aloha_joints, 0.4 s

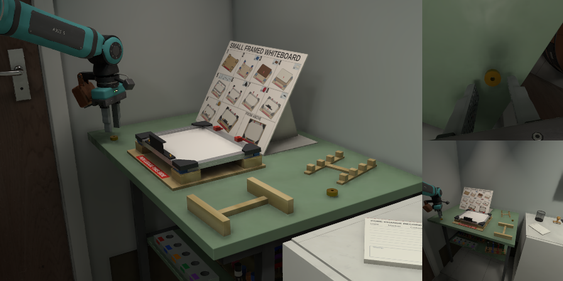R joints -24 0 112 0 68 -100, 588 233 845, 0 0 -100, -83 -56 0, 37. Base. Camera 58 -1116 1258, 52 80 -32, 83 -56 -5
[-0.417, 0.006, 1.949, 0.000, 1.187, -1.754, 0.34, 0.000, 0.000, 0.000]

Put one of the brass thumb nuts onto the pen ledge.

[-0.417, 0.016, 1.973, 0.000, 1.153, -1.754, 0.34, 0.000, 0.000, 0.000]
